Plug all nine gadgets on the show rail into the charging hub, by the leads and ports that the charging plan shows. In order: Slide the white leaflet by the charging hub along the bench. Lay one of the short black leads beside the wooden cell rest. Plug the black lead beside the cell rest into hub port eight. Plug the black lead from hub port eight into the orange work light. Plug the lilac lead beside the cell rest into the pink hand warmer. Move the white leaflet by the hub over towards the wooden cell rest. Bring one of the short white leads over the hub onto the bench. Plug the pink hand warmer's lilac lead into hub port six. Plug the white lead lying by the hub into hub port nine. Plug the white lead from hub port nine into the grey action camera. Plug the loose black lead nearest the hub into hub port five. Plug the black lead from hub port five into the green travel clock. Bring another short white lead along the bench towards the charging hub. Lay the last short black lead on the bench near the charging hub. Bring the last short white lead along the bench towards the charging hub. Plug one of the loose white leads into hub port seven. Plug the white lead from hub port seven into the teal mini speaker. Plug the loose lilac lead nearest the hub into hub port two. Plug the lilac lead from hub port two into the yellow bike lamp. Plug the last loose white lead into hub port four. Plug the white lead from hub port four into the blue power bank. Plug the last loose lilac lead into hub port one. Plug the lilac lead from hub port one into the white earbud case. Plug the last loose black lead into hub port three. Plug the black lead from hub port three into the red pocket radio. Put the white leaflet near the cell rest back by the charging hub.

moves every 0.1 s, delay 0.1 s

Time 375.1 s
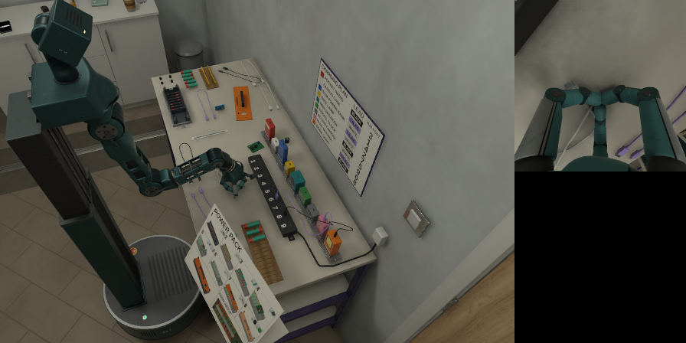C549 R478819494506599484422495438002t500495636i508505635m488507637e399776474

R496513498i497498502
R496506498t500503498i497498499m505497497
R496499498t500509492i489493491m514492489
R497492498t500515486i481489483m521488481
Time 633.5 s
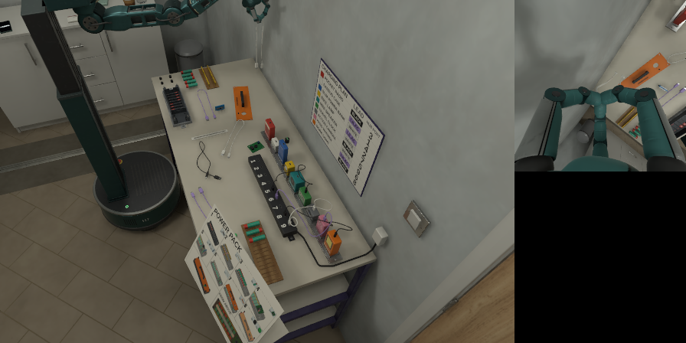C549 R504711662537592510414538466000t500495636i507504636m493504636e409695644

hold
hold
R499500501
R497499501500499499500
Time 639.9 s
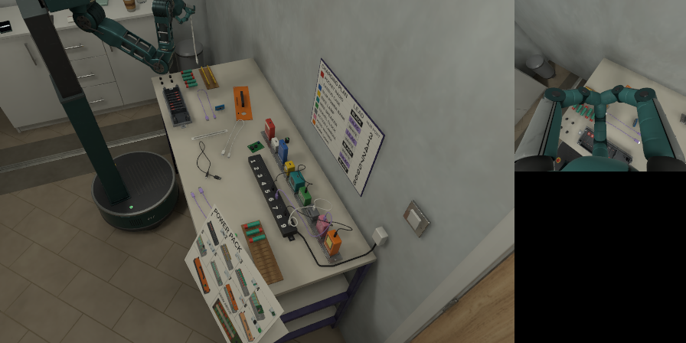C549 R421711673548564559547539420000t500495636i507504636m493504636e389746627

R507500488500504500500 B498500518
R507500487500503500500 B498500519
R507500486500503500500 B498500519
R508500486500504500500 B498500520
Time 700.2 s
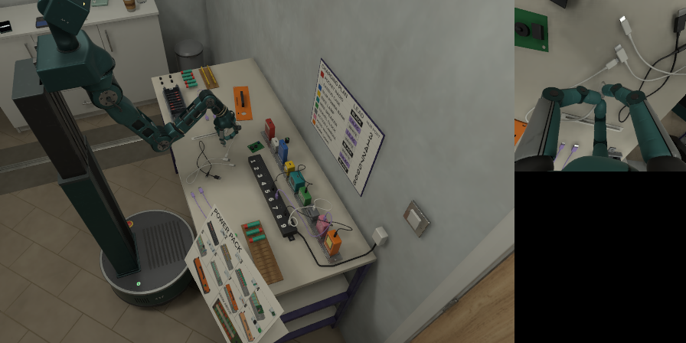C549 R464804560497599488404494473003t500492636i511506654m492504637e398775531

R506477519509498498500
R506472520511498498500
R506468520512497497500
R506463519513497497500
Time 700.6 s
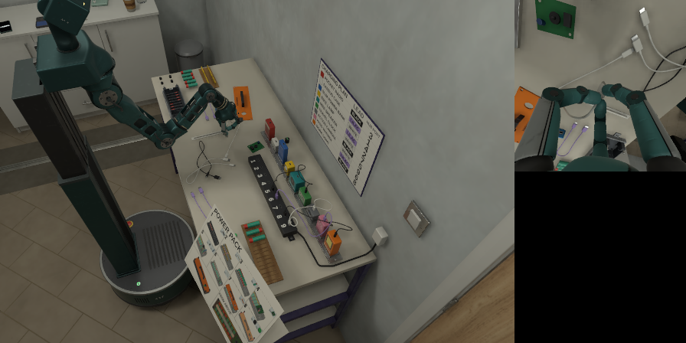C549 R466795568500600501405500470003t500492636i510506654m492504637e402772533

R506458517513496496500
R505453514514496496500
R505449510514496495500
R504448505514497495500
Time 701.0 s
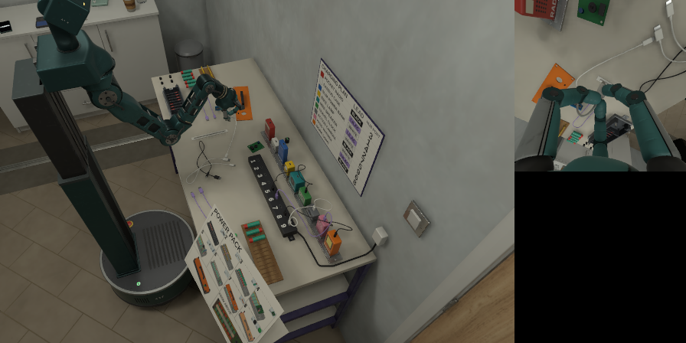C549 R468778576505598520407512466003t500492636i510506654m492504637e408769535

R502447500514497495500
R501447494513497494500
R501446489512498493500
R500447485511498493500
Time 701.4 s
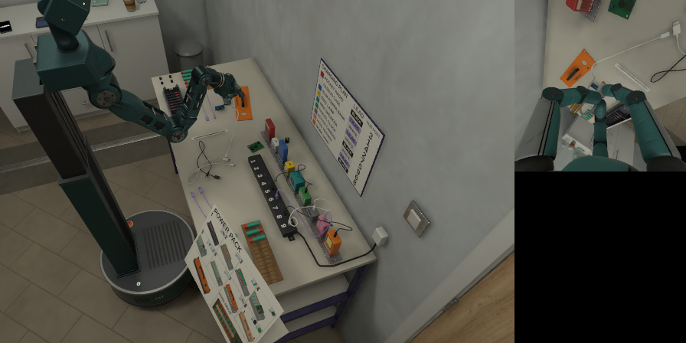C549 R470755577512591539410526466003t500492636i510506654m492505637e416764534

R499447482510498493500
R498449478508499492500
R498450475508500492500
R498453473507501492500
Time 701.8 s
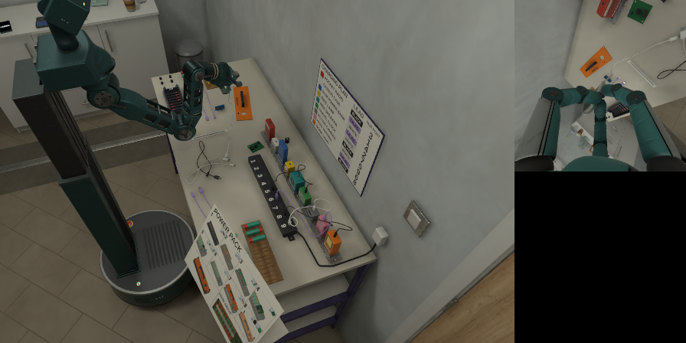C549 R470733569521583552415541469003t500492636i510506654m492505637e427756530

R499454471506502491500
R498456469505503491500
R498458466504503492500
R498462463503504492500
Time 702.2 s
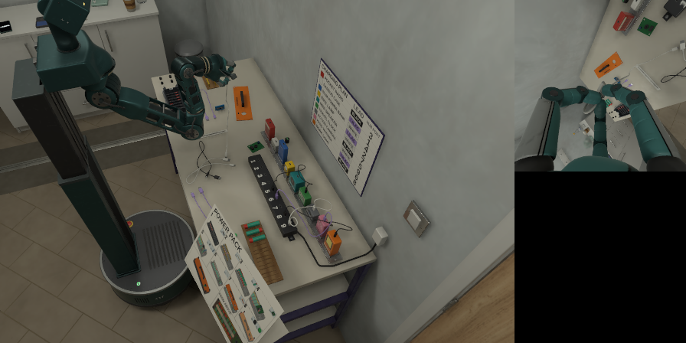C549 R469713558533574558420555475003t500492636i510506654m492505637e437746520

R499465461502505493500
R499469460501506494500
R498472458501506495500
R498476455500507495500
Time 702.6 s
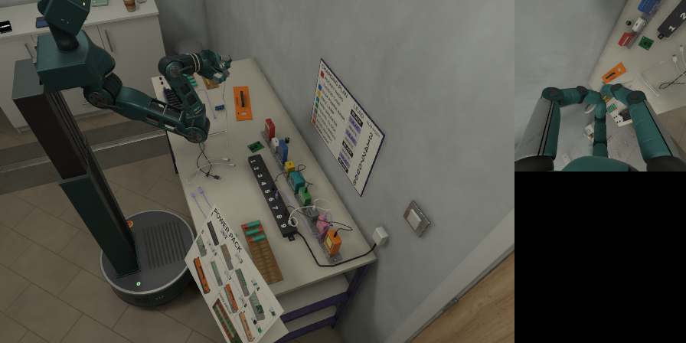C549 R469698542545569557425564483003t500492637i510506654m492505637e444734504

R498479453499508496500
R498483453499509498500
R498487453499509499500
R497491455499509500500
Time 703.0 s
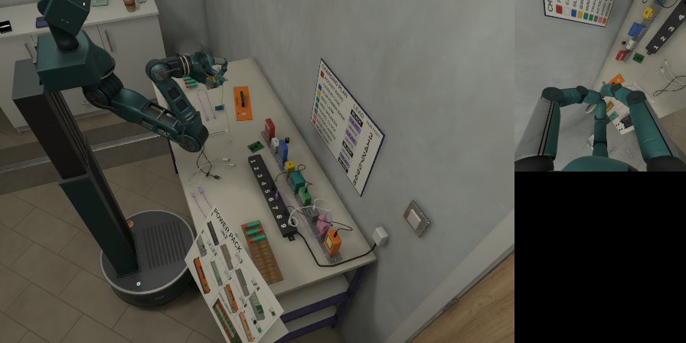C549 R468689522555566551427568491003t500492637i510506654m492505637e443726484

R497496458498509501500
R498501462499508501500
R500506466500507502500
R503511470501507504500
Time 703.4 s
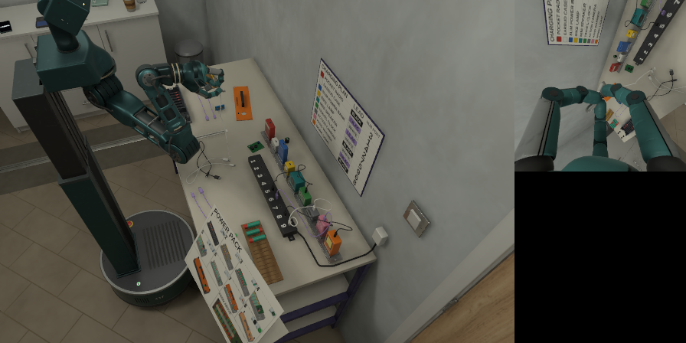C549 R467687504560567543426567499003t500492637i510506654m492505637e437723468

R506515474501507505500i504502498
R509520478502506505500i508504499
R512523482503505505500
R516526487503505505500i505503499
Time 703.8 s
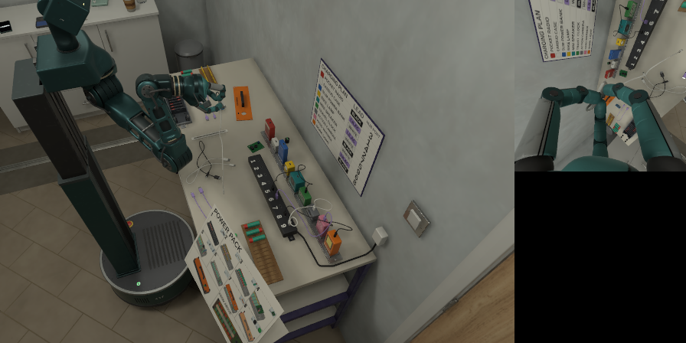C549 R469693493560570539422562507005t500492637i513508652m492505637e431729464

R519528491504505506500i498499500
R522532496504505507500i496497500
R525536499504504507500
R528539501504505508500
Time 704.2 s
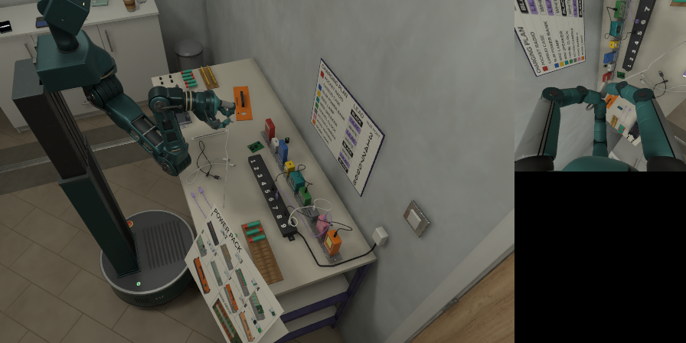C549 R477705488556573539418555516007t500492636i516509652m492505637e429739469

R529541501504506508500
R530542501503507508500
R532543499503507508500
R533542498502508508500
